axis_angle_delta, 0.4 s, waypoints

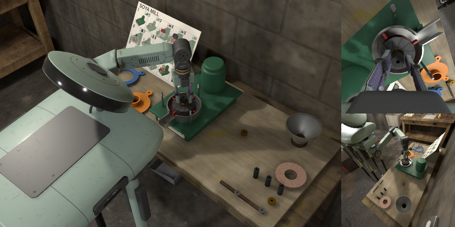R 623 65 162, -1 0 -100, -75 66 0, 35. Base. Camera -303 -647 1285, 53 45 -72, 61 -79 -5

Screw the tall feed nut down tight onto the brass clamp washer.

position: 0.0 0.0 0.0; rotation: 0.01 0.00 1.00 30.6; gripper: 0.0
base: 0.0 0.0 0.0
